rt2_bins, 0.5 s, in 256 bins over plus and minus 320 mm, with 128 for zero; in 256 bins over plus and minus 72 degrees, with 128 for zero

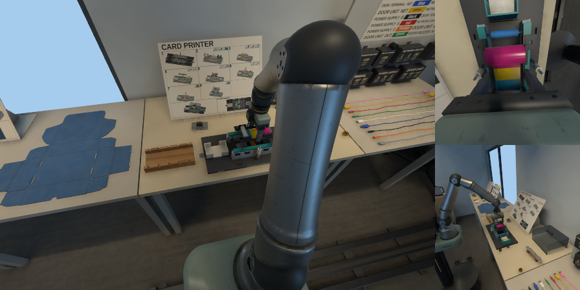R 503 -126 108, 0 -1 -100, -100 0 0, 73. Base. Head -11 50. Camera 8 135 671, 62 -13 -77, -20 -98 0

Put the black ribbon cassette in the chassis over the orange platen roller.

0 128 128 126 128 128 128 108 128 128 128 128 128
